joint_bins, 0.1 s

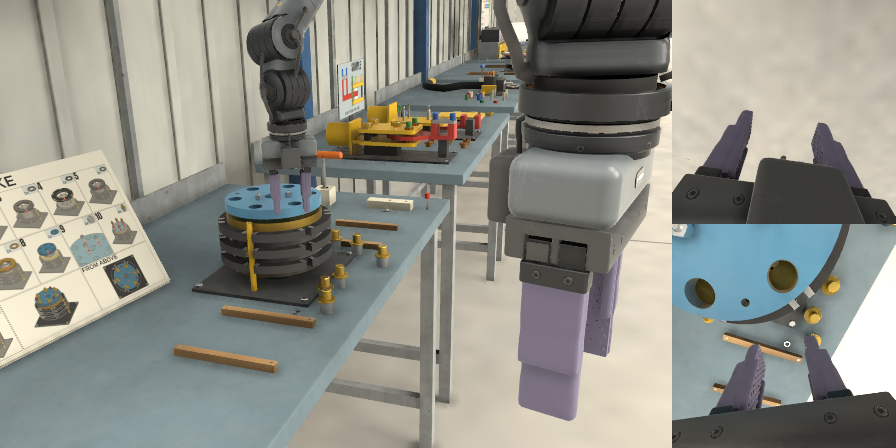R joints 72 119 -117 122 -48 -13 37, 111 -542 186, 0 0 -100, -74 67 0, 42. L joints 102 13 -118 67 -71 21 60, 599 129 332, 0 0 -100, -100 -9 0, 64. Torso joints 609. Base. Camera 927 234 523, -73 -60 -32, -63 78 -3

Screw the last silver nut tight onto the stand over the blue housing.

128 125 126 127 130 127 114 114 128 128 128 128 128 128 128 174 129 128 128 128
